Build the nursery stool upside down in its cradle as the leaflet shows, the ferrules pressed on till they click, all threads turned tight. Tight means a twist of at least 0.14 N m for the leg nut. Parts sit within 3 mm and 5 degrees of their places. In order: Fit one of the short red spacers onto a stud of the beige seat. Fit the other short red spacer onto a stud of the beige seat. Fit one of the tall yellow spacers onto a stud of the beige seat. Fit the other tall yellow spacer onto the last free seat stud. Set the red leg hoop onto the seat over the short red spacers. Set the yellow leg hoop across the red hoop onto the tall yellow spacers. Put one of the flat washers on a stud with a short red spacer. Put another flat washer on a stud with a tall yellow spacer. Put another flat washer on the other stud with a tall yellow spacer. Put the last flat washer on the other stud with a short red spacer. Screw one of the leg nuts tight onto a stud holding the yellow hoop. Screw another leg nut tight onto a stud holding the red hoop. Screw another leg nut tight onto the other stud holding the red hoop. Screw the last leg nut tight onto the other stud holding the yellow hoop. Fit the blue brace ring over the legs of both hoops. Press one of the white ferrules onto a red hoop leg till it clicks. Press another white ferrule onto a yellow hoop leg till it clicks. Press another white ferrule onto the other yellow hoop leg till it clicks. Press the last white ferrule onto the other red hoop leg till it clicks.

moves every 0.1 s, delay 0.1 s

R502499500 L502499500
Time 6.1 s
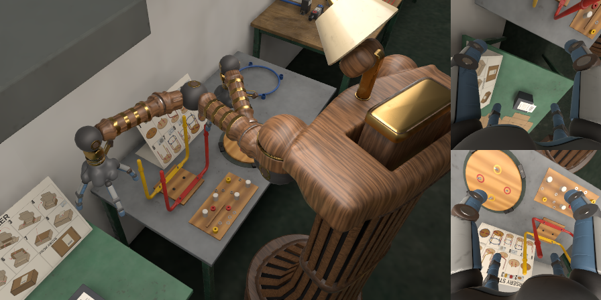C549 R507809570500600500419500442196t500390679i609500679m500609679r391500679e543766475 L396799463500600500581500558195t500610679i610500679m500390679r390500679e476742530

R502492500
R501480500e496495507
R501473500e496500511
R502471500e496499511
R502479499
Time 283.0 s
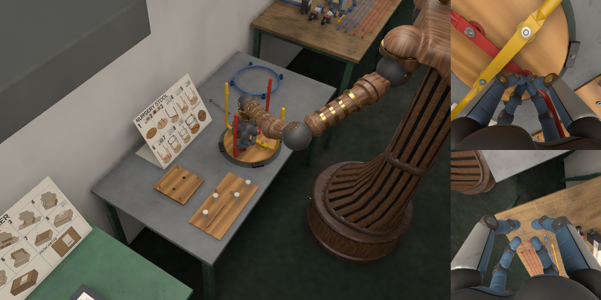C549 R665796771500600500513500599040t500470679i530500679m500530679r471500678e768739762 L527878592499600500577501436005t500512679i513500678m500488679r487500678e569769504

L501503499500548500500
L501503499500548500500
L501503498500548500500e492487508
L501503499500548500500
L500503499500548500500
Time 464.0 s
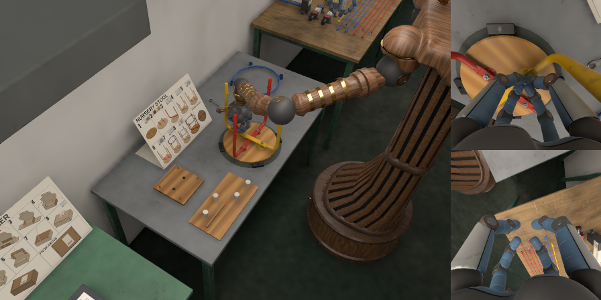C549 R665796771500600500513500599040t500470679i530500679m500530679r471500678e769738761 L522875616500600499412500548008t500513679i513502679m504486680r488496678e557761528

L500500499500453500500
L500500499500453500500e503511501
L501499500500453500500
L501499500500454500500i499500500
L501500499500454500500e504513501
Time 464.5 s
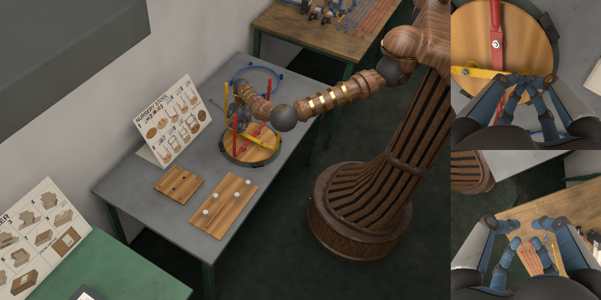C549 R665796771500600500513500599040t500470679i530500679m500530679r471500678e769738761 L522874616500600500409500460007t500513680i513500679m501487679r487499679e560768526

L500500498500453500500
L500499499500453500500
L501500499500453500500e505514501
L501500499500452500500
L500500500500452500500e505515504
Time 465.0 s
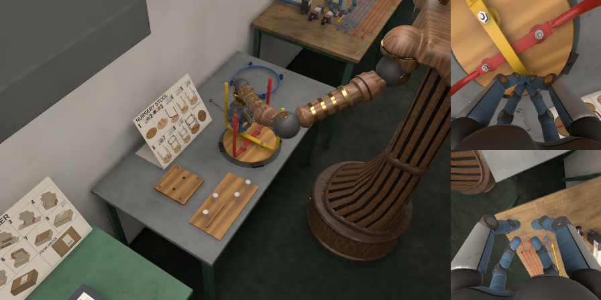C549 R665796771500600500513500599040t500470679i530500679m500530679r471500678e769739761 L522874616500600500476501403007t500513680i513500679m501487679r487499679e563775524

L501500500500451500500
L501500499500451500500e507516503
L501499499500451500500
L500499499500452500500
L500500499500452500500e508517504
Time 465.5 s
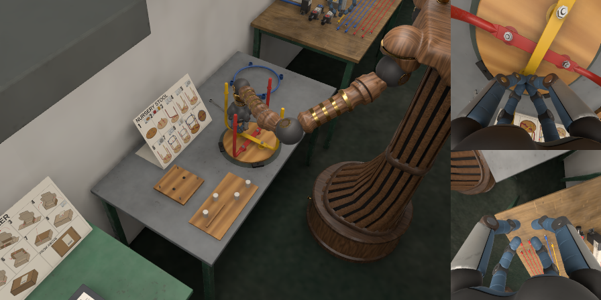C549 R665796771500600500513500599040t500470679i530500679m500530679r471500678e769738761 L522874616500600500565500424007t500513680i513500679m501487679r487499679e567784524

L500500499500451500500
L501500499500451500500e509518506
L501500499500451500500
L500499499499451501500e510519508
L501500499499450500500
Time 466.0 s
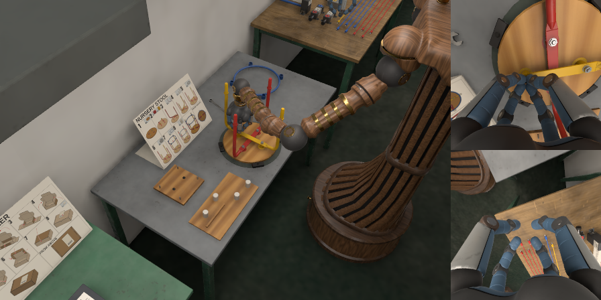C549 R665796771500600500513500599040t500470679i530500679m500530679r471500678e769738761 L522874616500600501600500508007t500513680i513500679m501487679r487499679e573795525

L501500500500449500500e511519509
L501500500500449501500
L500501499500461501500
L501505499500482500500e504507506
L500506499499508500500e496495501
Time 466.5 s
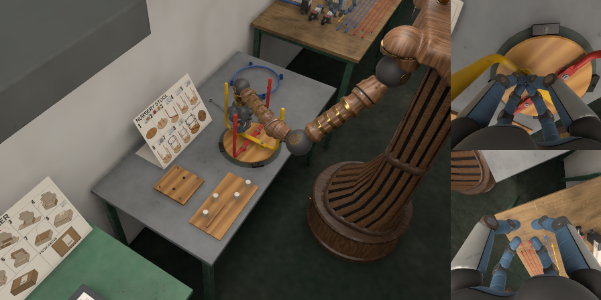C549 R665796771500600500513500599040t500470679i530500679m500530679r471500678e769739761 L522875617500600500555500584007t500513680i513500679m501487679r487499679e580806529

L500504499500533501500m499501499e490486497
L501503499500548501500t500498499i499500499m498503499r501501500e487481494
L501503498500552500500t500497498i498500499m499504498
L500503498500552499500m500505498r502501500e486480496
L500503499500551499500t500496498i497500498m500506498r503500500
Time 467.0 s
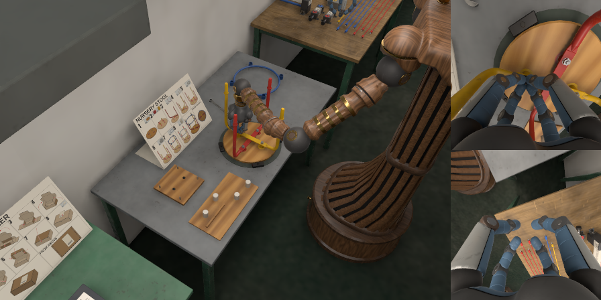C549 R666796771500600500513500599040t500470679i530500679m500530679r471500678e769739761 L522876617499600500595501530007t500513679i513500679m499487679r487500679e574796526

L500503499500551499500t500496497i496500498m501506497e488481498
L501503499501551500500
L501503499501550500500e489481499
L501503499500550499500
L501503499500550499500t500500501i500500501m501499500r500499499
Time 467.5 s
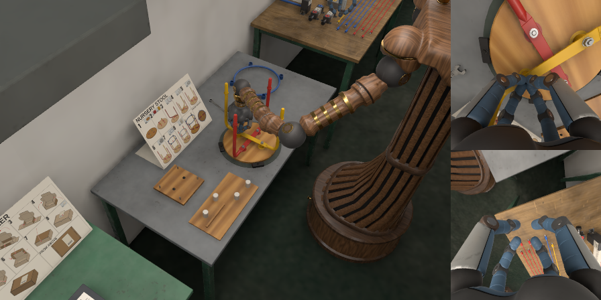C549 R665796771500600500513500599040t500470679i530500679m500530679r471500678e769739762 L522876616499600500585501447005t500513678i512500679m499488679r488501680e569788524

L501503499500550499500t500499502m501499501r499498498e490483503
L501503499500550500500m502499501r497497499
L501503498500550500500t500497501i498501499r499497498
L501503499500550499500t500496499i497502498m502502499r501498499e492485504
L500502499501550499500t500495497i496504497m501504498r503500500
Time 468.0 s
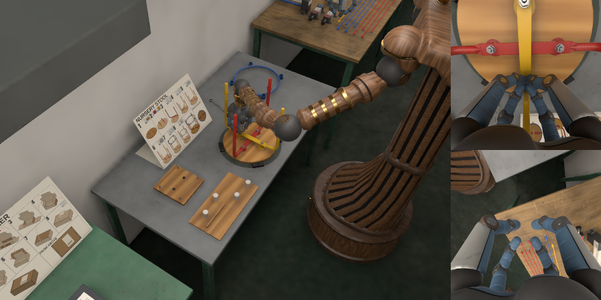C549 R666796771500600500513500599040t500470679i530500679m500530679r471500678e769739761 L522876616500600500507500400008t500513681i514499680m500486680r486498678e564778525

L500502499501549500500e493486505
L500502499500548500500
L501502499500548500500t500499497i497499499m498504498r502504500
L501502499501548500500t500499496i496499499m497505497r503506500e494489505
L501502499500548500500t500498495i495498499m496507496r504507500
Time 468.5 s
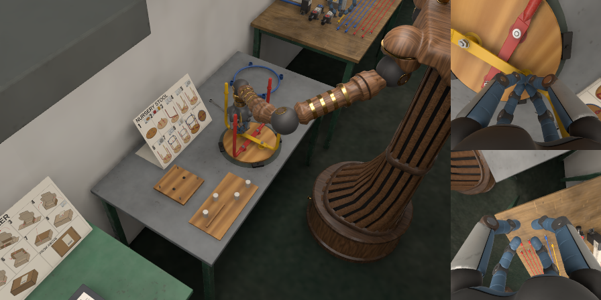C549 R666796771500600500513500599040t500470679i530500679m500530679r471500678e769738761 L522876616500600500424500435008t500513680i514500679m501486680r487499679e561770526

L500502499500548500500t500497496i493499498m497508495r505505499
L500502499500547500500t500496498i491501496m500508495r506501498e496490505
L500502498500547500500t500498502i490503495m503506497r507497496
L500503498500543500500e496492506
L500503499501526500500t500500502i500505498m507494504r501496498
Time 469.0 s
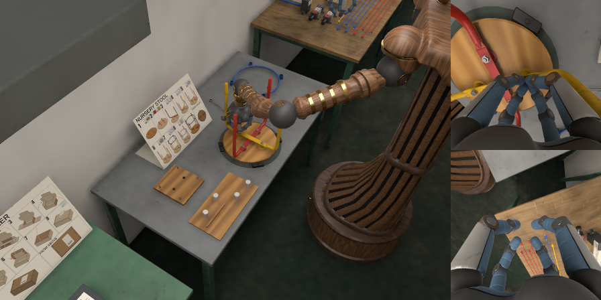C549 R666796771500600500513500599040t500470679i530500679m500530679r471500678e769739762 L522876617500600499402500519001t500512677i512497680m496491676r487504681e558764528

Lt500502502i501507498m510493504
L500504498500502500500t500503503i501507498m512492505
Lt500503503i499505498m511492505
Lt500501501i498500500m504497502
L501502498500505500500t500499499i498496500m496500500r502500499e498497505
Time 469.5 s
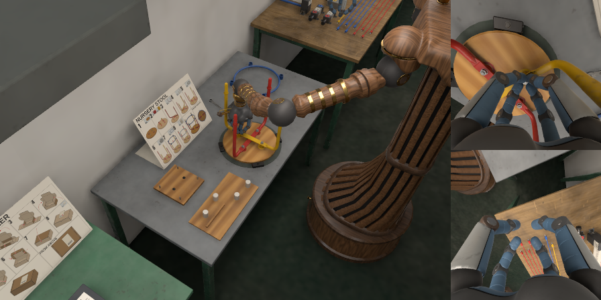C549 R665796771500600500513500599040t500470679i530500679m500530679r471500678e769739762 L522876617500600500409500541010t500515681i514505678m507485681r487500679e557762528

L501503498500522500500t500498498i498496500m490503498r503501499e496490507
L501502498500538500500t500496497i497494500m486504496r504501499
L501499498500531500500t500495495i495494500m486505495
L501496499t500493494i494494500m489508494r506498498
L501496499500487500500t500495496i493497498m499505497e506517494
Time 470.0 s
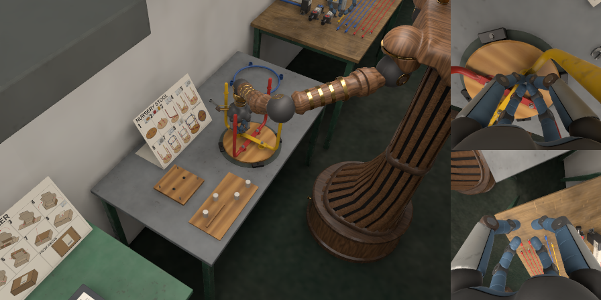C549 R665796771500600500513500599040t500470679i530500679m500530679r471500678e769739761 L522876617500600499431500573007t500513679i513498680m494487678r487502680e556758530

L501497498501465500500t500499500i494501497m506502500r503498498e510530491
L501500498501455500500t500501502i500504498m507501501r501498499
L500500499500453500500i503505499m506501501
L501500500500453500500r501499499
L501500499500453500500i501502500e504513501
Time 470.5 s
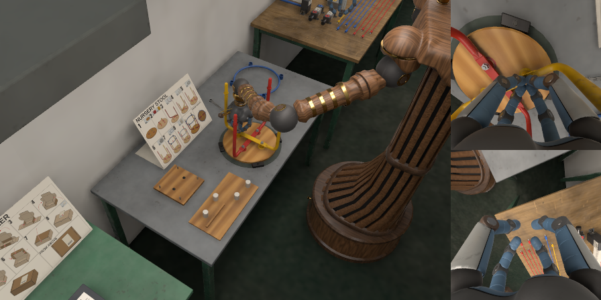C549 R665795771500600500513500599040t500470679i530500679m500530679r471500678e769738761 L522875616500600500402500521007t500512679i511498679m498486680r487500680e560768526

L501500499500453500500
L500499499500453500500
L501499499500452500500e505514502
L501500499500451500500
L500500499500451500500
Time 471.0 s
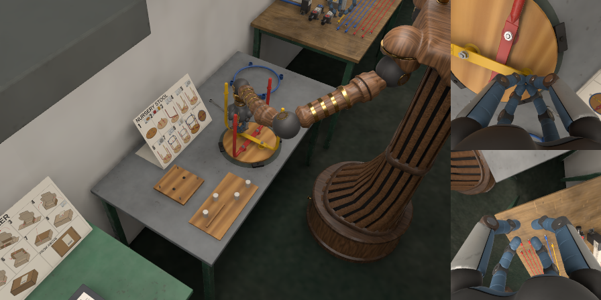C549 R665796771500600500513500599040t500470679i530500679m500530679r471500678e769738761 L522875616500600500424500434007t500513679i512499679m499487680r487500679e563776524

L500500499500451500500e506515503
L501500499500452500500
L501500499500452500500
L501499499500451500500e507517504
L500499499500451500500
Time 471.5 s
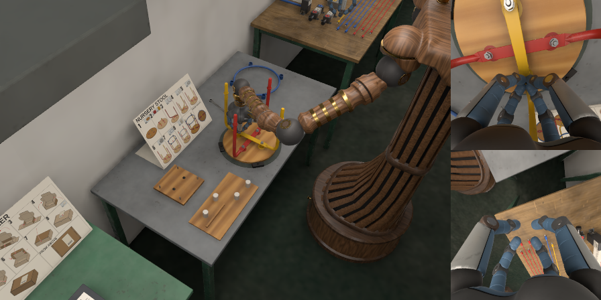C549 R665796771500600500513500599040t500470679i530500679m500530679r471500678e769738761 L522875616500600501509501400007t500513679i512500679m499487680r487500679e568785524

L500500500500451500500
L501500500500451500500e509518507
L501500499500452500500
L500500499500452500500
L501500499499451500500e510518509
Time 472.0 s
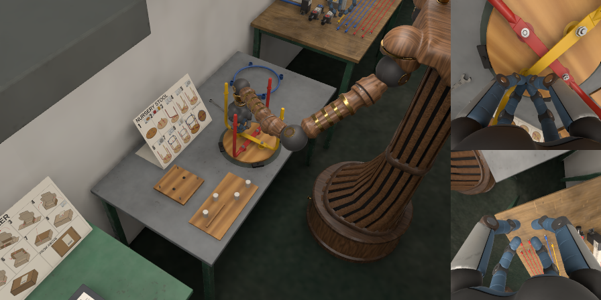C549 R665796771500600500513500599040t500470679i530500679m500530679r471500678e769738761 L522875616500600501586500449007t500513679i512500679m499487680r487500679e574795525

L501500499499450500500
L501500499500449500500e512519510
L501500500500449501500
L500499500500449501500e512518513
L501500499500449500500
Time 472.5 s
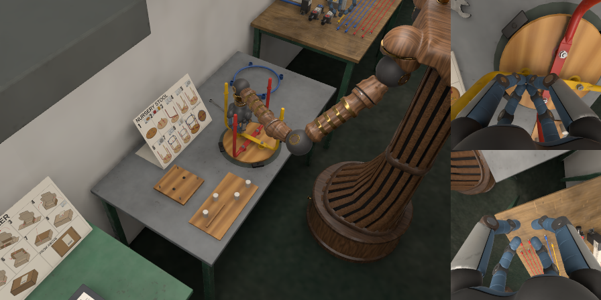C549 R665796771500600500513500599040t500470679i530500679m500530679r471500678e769738761 L522875616500600500590500543007t500513679i512500679m499487680r487500679e581806530

L500501498499459500500
L501505499499480501500
L500506500500505501500e497497500
L500504499500530500500e489487493
L501503499500547500500m502503498r502500499e485482490
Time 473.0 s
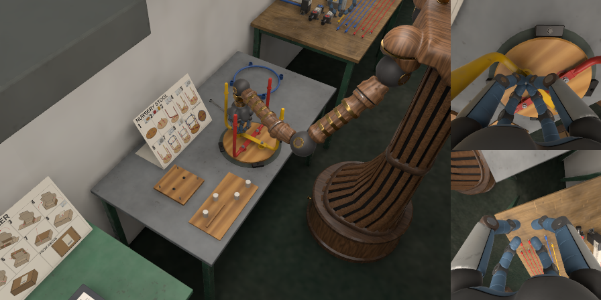C549 R666796771500600500513500599040t500470679i530500679m500530679r471500678e769738761 L522876617500600500557500582007t500513679i512499679m499486680r486500679e585812533

L501503499500552500500t500499500i500502501m503504498r504500498
L500503499500553500500m503505497r505499498e485480491
L500503499501553499500t500498500i499503501m503505497r506499498
L501503498501552499500i498502499m502506497r507499497e486479494
L501503499500551499500t500497499i496501498r508499496
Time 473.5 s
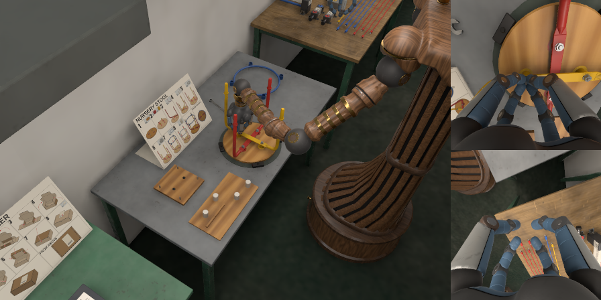C549 R666796771500600500513500599040t500470679i530500679m500530679r471500678e769739762 L522876617499600500600501503005t500513680i514501680m501488678r487500679e578802528

L500503499500551500500
L501503499500550500500e487480497
L501503499500550499500t500499499i497498498m496497502r499500500
L501503499500550499500t500499498i495497496m494495503
L501503499501550499500t500499497i495496496m493494503r498501500e489482500
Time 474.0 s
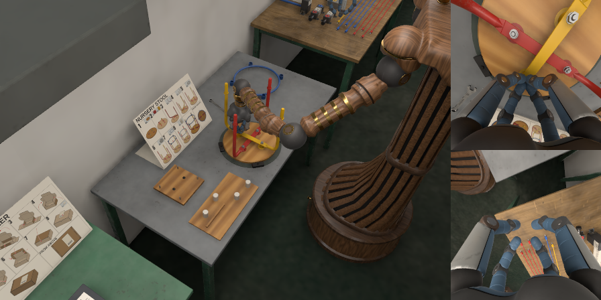C549 R666796771500600500513500599040t500470679i530500679m500530679r471500678e769739762 L522876617499600500560500420004t500513680i514501680m502489678r488500679e571790525

L500502498501550499500t500498497i494497495m495496502
L500502498500550500500i495499497m500499500r502499499
L501502499500550500500t500497500i496502499m506502499r504498499e491483503
L501502499500550500500t500500502i503505503m508504498r502499500
L500502499500550500500t500501504i503508504m507505498r504499499
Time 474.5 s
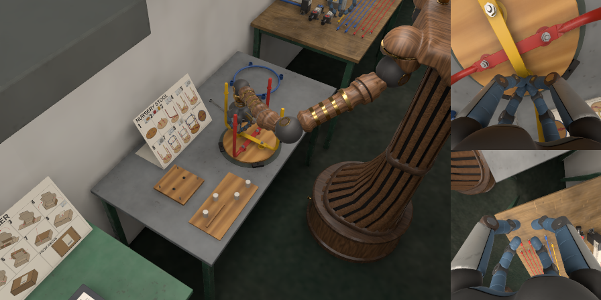C549 R665796771500600500513500599040t500470679i530500679m500530679r471500678e769739762 L522876617500600500470500405008t500512677i509496676m496485680r486501679e565781524

L501503499500550499500i504511503m502503498r505499499e492484505
L501503499500550499500i504510503m499503499r506498498
L501502499500550500500t500497498i500506500m497503498r507498497
L501502498501549500500t500495495i497500499m496504498r506497496e494487503
L502502498501548499500
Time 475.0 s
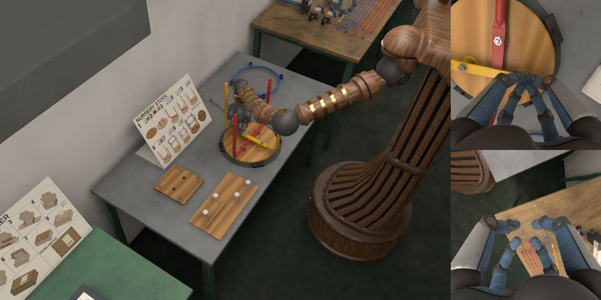C549 R665796771500600500513500599040t500470679i530500679m500530679r471500678e769738761 L522876617500600499405500469010t500516682i514506681m500486680r488501680e561772526

L502502499500548499500t500492494i497492498m502504499r501499498
L503503501501549500500t500486491i499494498m508507497r505498496e494490508
L502503499500549500500t500494497m511507497r507498496
L501501498500545500500t500496500i497497498m511509496r507498497
L500498498501528500500t500500503i495497497m509509495r502500500
